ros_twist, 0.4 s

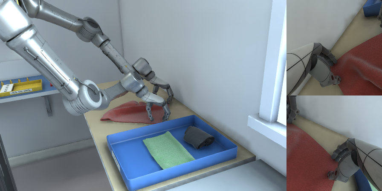R 638 -17 19, 1 -1 -100, 89 -45 1, 40, tips 14 22 134, 25 79 135, 6 79 135, -11 79 132. L 751 161 18, 2 -1 -100, -87 50 -2, 40, tips 14 -22 134, 24 -79 135, 6 -79 135, -11 -79 131. Base. Camera 198 -1016 571, 32 87 -37, 93 -37 -6

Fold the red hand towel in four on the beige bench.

right_twist: {linear: {x: -0.001, y: 0.000, z: -0.008}, angular: {x: 0.00, y: 0.00, z: 0.00}}
right_gripper: {position: 0.040}
right_thumb: {thumb_x: 0.000, thumb_y: 0.000, thumb_z: 0.000}
right_index: {index_x: 0.000, index_y: 0.000, index_z: 0.000}
right_middle: {middle_x: 0.000, middle_y: 0.000, middle_z: 0.000}
right_ring: {ring_x: 0.000, ring_y: 0.000, ring_z: 0.000}
left_twist: {linear: {x: 0.001, y: 0.002, z: -0.009}, angular: {x: 0.00, y: 0.00, z: 0.00}}
left_gripper: {position: 0.040}
left_thumb: {thumb_x: 0.000, thumb_y: 0.000, thumb_z: 0.000}
left_index: {index_x: 0.000, index_y: 0.000, index_z: 0.000}
left_middle: {middle_x: 0.000, middle_y: 0.000, middle_z: 0.000}
left_ring: {ring_x: 0.000, ring_y: 0.000, ring_z: 0.000}
cmd_vel: {linear: {x: 0.000, y: 0.000}, angular: {z: 0.000}}
